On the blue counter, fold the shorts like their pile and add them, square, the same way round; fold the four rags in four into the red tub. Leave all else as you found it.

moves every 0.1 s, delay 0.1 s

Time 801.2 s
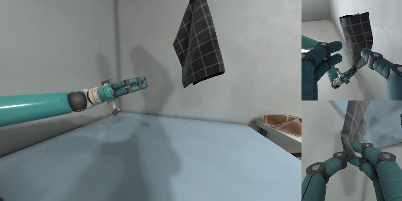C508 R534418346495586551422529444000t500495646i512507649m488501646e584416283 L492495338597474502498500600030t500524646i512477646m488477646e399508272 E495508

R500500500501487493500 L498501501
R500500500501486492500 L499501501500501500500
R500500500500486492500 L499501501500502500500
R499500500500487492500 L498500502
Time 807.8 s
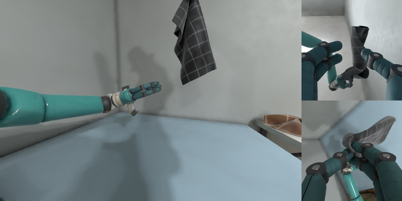C508 R532418345496586551561543433000t500495646i512507649m488501646e583416283 L505498347594469484517500599030t500524646i512477646m488477646e427504286 E495508

hold
hold
hold
hold
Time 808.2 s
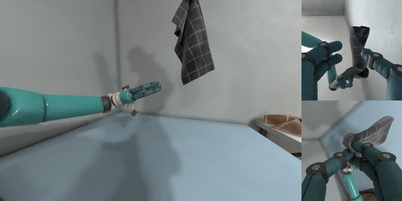C508 R532418345496586551561543433000t500495646i512507649m488501646e583416283 L505498347594469484517500599030t500524646i512477646m488477646e427504286 E495508

hold
hold
hold
hold
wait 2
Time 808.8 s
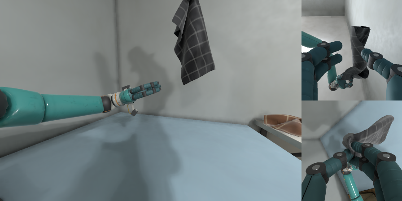C508 R532418345496586551561543433000t500495646i512507649m488501646e583416283 L505498347594469484517500599030t500524646i512477646m488477646e427504286 E495508

hold
hold
hold
hold
